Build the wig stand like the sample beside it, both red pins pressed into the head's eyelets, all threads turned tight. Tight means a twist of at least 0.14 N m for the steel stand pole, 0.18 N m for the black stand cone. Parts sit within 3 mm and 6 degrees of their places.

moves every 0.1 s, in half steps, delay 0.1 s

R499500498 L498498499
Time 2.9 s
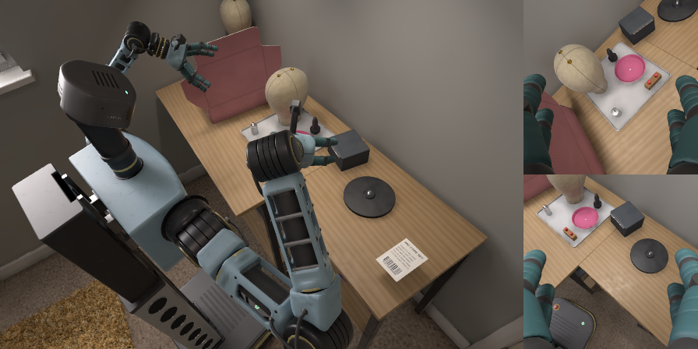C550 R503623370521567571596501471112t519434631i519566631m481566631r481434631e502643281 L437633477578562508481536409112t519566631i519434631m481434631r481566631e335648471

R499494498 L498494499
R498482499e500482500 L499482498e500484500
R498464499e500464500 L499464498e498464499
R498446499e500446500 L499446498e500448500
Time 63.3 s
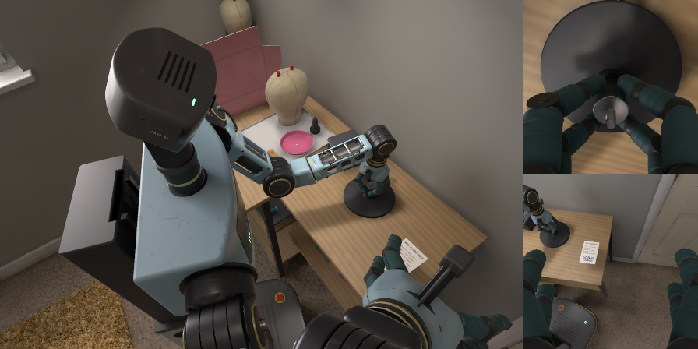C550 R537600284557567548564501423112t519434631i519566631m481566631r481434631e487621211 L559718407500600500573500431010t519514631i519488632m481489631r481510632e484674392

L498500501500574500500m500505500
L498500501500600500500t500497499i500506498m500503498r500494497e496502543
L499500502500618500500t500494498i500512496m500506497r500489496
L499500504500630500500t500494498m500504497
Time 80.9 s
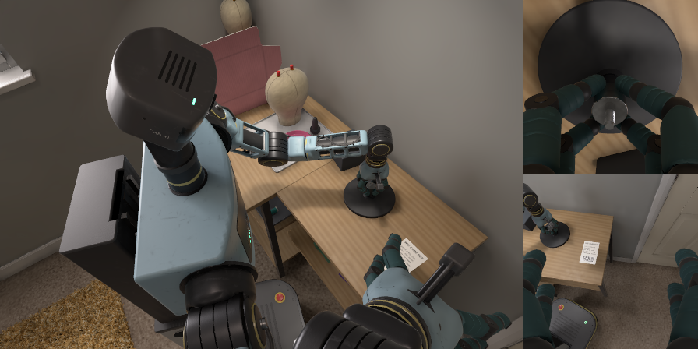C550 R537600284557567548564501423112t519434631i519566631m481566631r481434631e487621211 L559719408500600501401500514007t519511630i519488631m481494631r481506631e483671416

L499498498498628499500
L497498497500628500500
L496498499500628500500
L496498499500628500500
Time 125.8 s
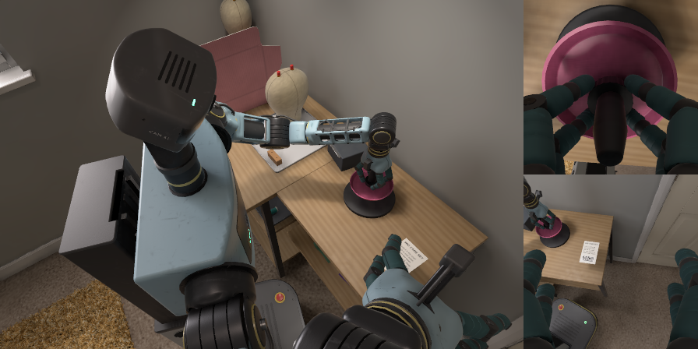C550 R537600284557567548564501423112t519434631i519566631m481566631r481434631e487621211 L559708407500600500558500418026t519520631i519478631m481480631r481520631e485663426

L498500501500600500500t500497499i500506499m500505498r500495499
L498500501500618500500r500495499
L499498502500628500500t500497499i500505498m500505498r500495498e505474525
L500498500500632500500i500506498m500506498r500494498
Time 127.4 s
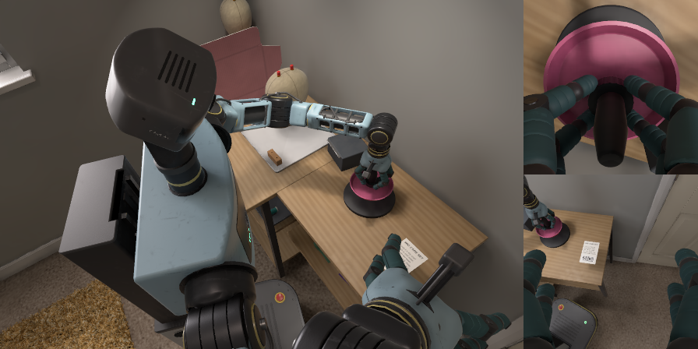C550 R537600284557567548564501423112t519434631i519566631m481566631r481434631e487621211 L559708407500600500424500564022t518519631i519481630m481481631r481519630e488650436

L498498499500632500500
L498498499500632500500
L498498499500634500500
L498500499500634500500
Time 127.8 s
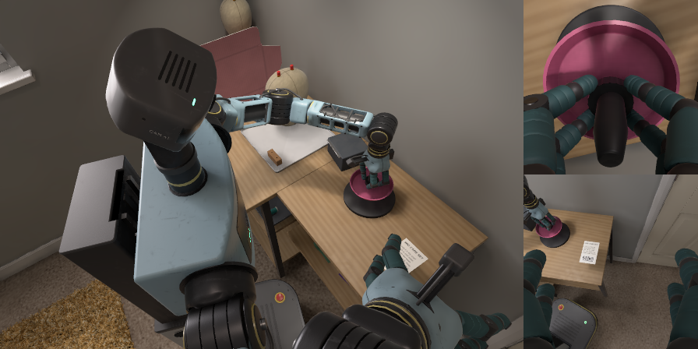C550 R537600284557567548564501423112t519434631i519566631m481566631r481434631e487621211 L559708407500600500491500600022t518519631i519481630m481481631r481519630e488648437

L498500501500634500500e507480506
L498498501500630500500
L498498501500614500500
L498498499501590498500
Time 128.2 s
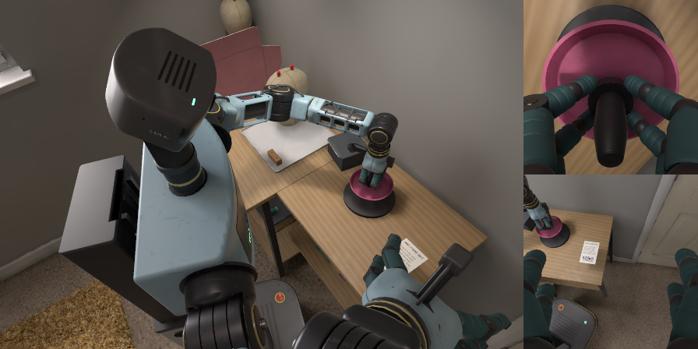C550 R537600284557567548564501423112t519434631i519566631m481566631r481434631e487621211 L559708407500600500564500576022t518519631i519481630m481481631r481519630e489645439

L498498499501554498500
L498498499500526500500
L498498501500508500500t500498499i500503499m500503499r500496499
hold
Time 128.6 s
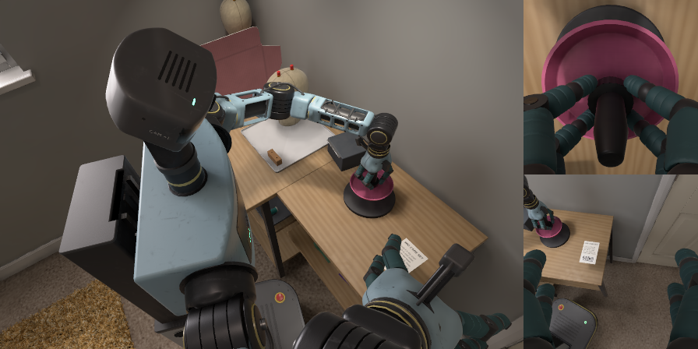C550 R537600284557567548564501423112t519434631i519566631m481566631r481434631e487621211 L559708407500600500589500545022t518519631i519481630m481481631r481519630e489644439

hold
Lm500503499r500497499
Lt500499500i500501500m500501500r500499500
L498498499500498500500t500501500i500499500m500499500r500501500
L498498499500496500500t500503500i500497500m500497500r500503500
L498500499500494500500t500505500i500495500m500495500r500505500
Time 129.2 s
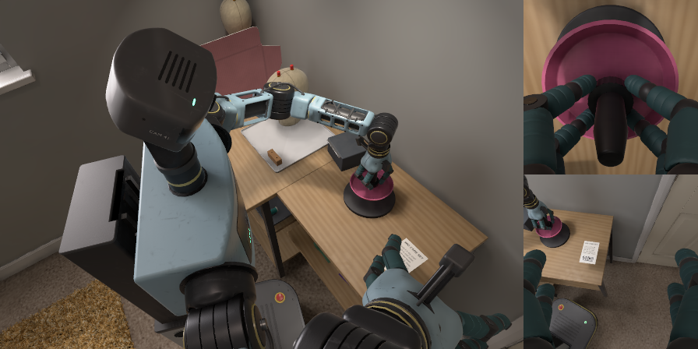C550 R537600284557567548564501423112t519434631i519566631m481566631r481434631e487621211 L559708407500600500590500545025t519520630i519479631m481480631r481520631e489644439

L498500501500492500500t500507500i500493500m500493500r500507500
L498500501500484500500i500495500m500495500
L498498501500472500500t500503500r500503500
L498498501500448500500
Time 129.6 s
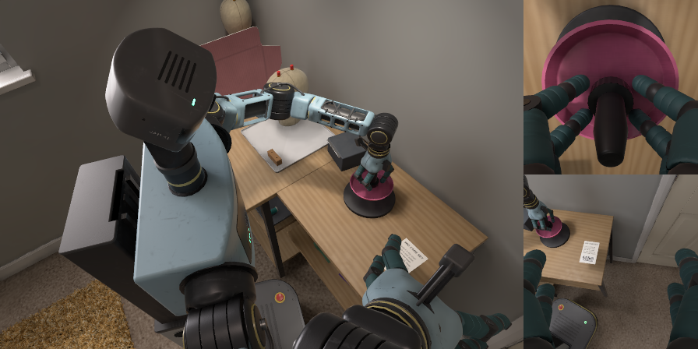C550 R537600284557567548564501423112t519434631i519566631m481566631r481434631e487621211 L559708408500600500586500550038t519527631i519473631m481474631r481526631e489644439

L498498499500424500500
L498500499500400500500
L498500499500382500500
L499500502500372500500
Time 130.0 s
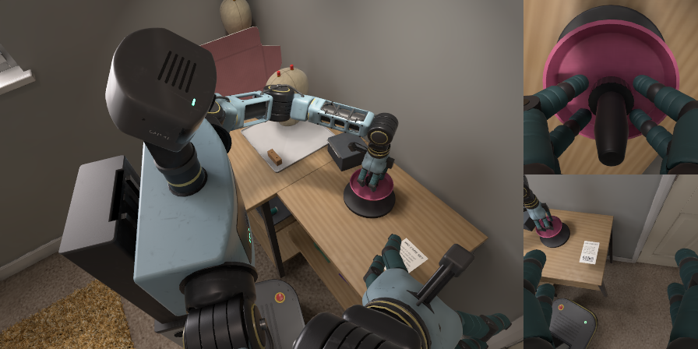C550 R537600284557567548564501423112t519434631i519566631m481566631r481434631e487621211 L559708407500600500555500583039t519527631i519473631m481473631r481527631e489645438

L498500501500368500500e497510495
L498498501500366500500
L498498501501366498500
L498500499500366500500
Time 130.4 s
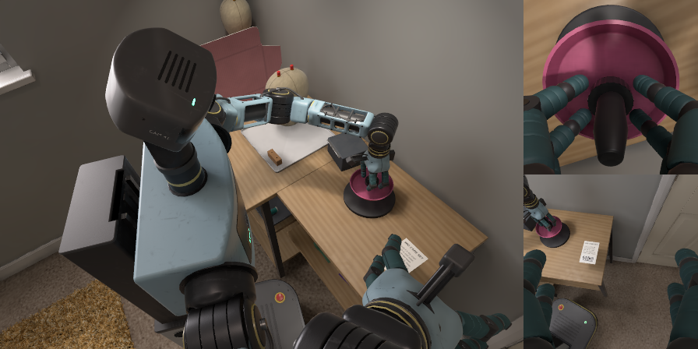C550 R537600284557567548564501423112t519434631i519566631m481566631r481434631e487621211 L559708408500600500481500598039t519527631i519472631m481473631r481527631e489648437

L498500499500366500500
L498500499498366499500
L498498501501366498500
L498498501500368500500e496514493
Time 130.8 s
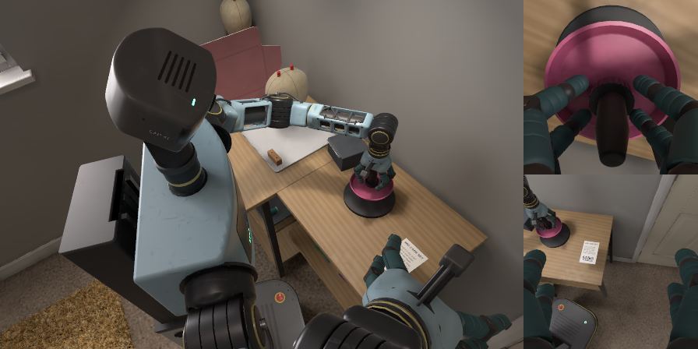C550 R537600284557567548564501423112t519434631i519566631m481566631r481434631e487621211 L559708407500600500416500555039t519527631i519472631m481473631r481527631e488651436

L498498501500368500500
L498500501500366500500
L498500501500366500500
L498500501501366498500
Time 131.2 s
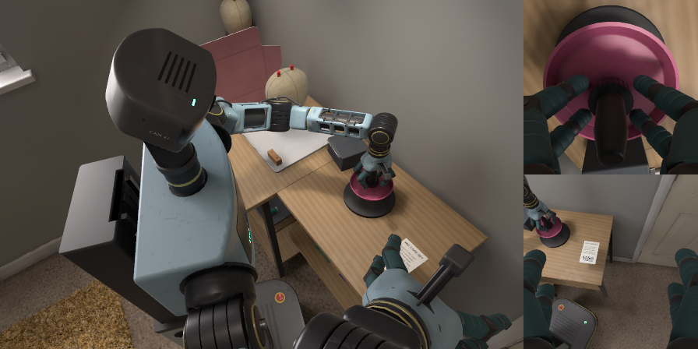C550 R537600284557567548564501423112t519434631i519566631m481566631r481434631e487621211 L559708407500600500402500480039t519527631i519472631m481473631r481527631e487653434

L498500499501366498500
L498500499501366498500
L498498499500366500500e498516485
L498500501500366500500
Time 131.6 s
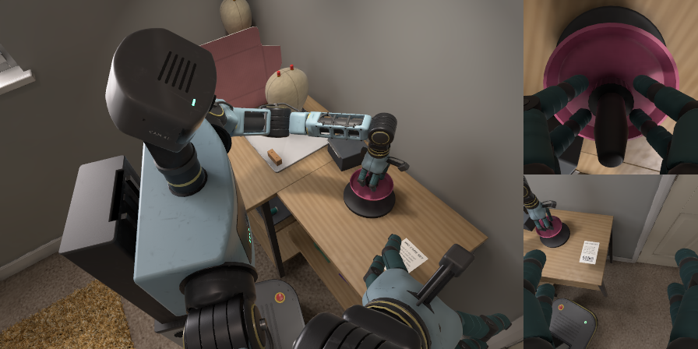C550 R537600284557567548564501423112t519434631i519566631m481566631r481434631e487621211 L559708407500600500446500416039t519527631i519472631m481473631r481527631e486657432

L498498501500366500500
L498500501500368500500
L498498499500370500500
L498500501500388500500
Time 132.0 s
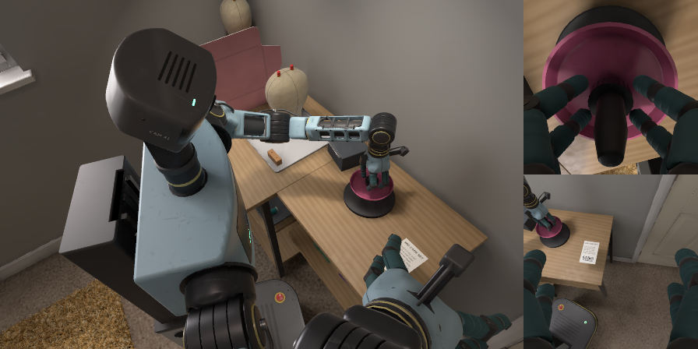C550 R537600284557567548564501423112t519434631i519566631m481566631r481434631e487621211 L559708408500600500521500402039t519527631i519472631m481473631r481527631e485661429

L498500499500410500500
L498500499500446500500
hold
L498498501
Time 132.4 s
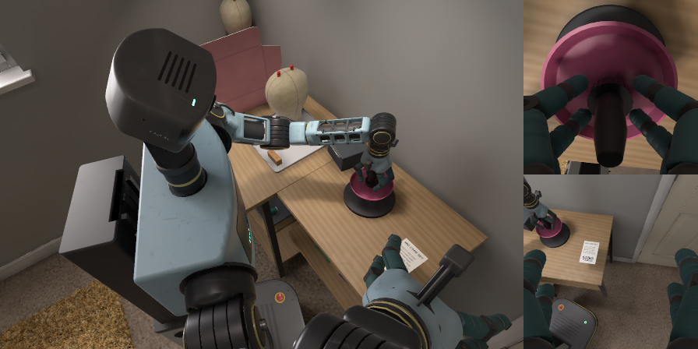C550 R537600284557567548564501423112t519434631i519566631m481566631r481434631e487621211 L559708407500600500565500424039t519527631i519472631m481473631r481527631e485664425

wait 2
Lt500496500i500504500m500504500r500496500
hold
Li500504500m500504500r500495500
L498500501501502498500t500496500i500504500m500504500r500496500
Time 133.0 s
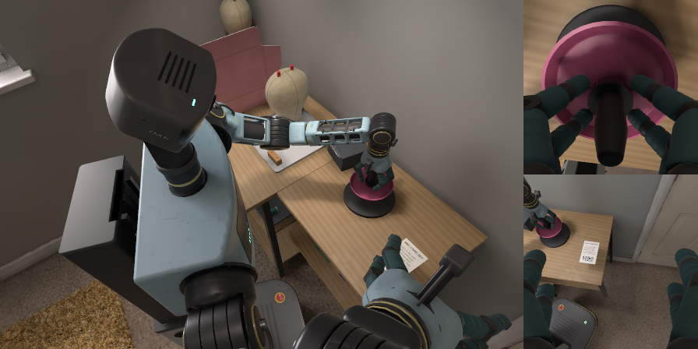C550 R537600284557567548564501423112t519434631i519566631m481566631r481434631e487621211 L559708407500600500566500425034t519525630i519475631m481475631r481524631e485664425

L498500501501504498500i500504500m500504500r500496500
L498500501500508500500t500496500i500504500m500504500r500496500
L498498501500518500500t500496500i500504500m500501500r500496500
L498498501500530500500t500501500i500499500r500499500
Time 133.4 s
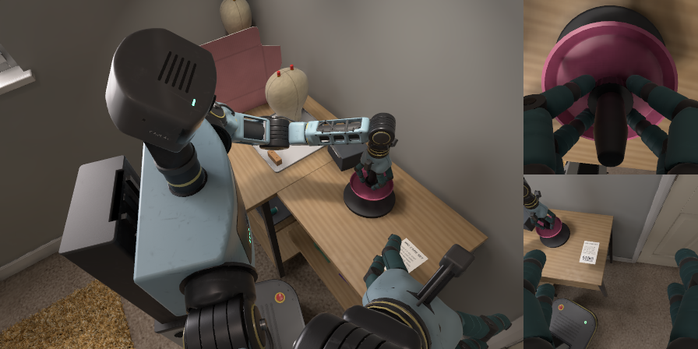C550 R537600284557567548564501423112t519434631i519566631m481566631r481434631e487621211 L559708407501600500564500423026t519521631i519479631m481479631r481521631e485664425

L498500501500552500500t500498500i500505499m500505499r500495499e504486514
L498500501500574500500t500498499m500506498r500494498
L498500501500600500500
L498500499500618500500t500497499i500505498
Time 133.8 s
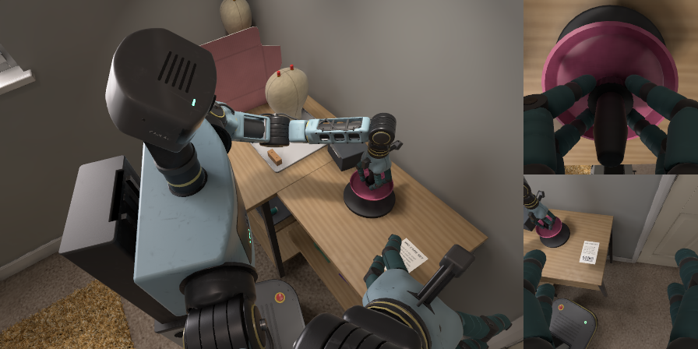C550 R537600284557567548564501423112t519434631i519566631m481566631r481434631e487621211 L559708407500600500542500409024t519520631i519480631m481480631r481520631e485662427

L500498500500628500500i500506498m500506498r500494498
L499498502500632500500t500496499i500507498m500507498r500493498
L499498502500634500500
L498498501500634500500e506474521
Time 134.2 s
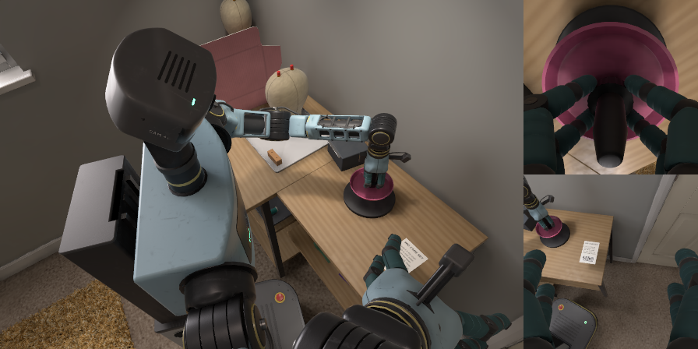C550 R537600284557567548564501423112t519434631i519566631m481566631r481434631e487621211 L559708407500600500472500404023t519520630i519480631m481480630r481519631e486659430

L498498499500634500500
L498498499500634500500
L498498499500634500500
L498498499500634500500
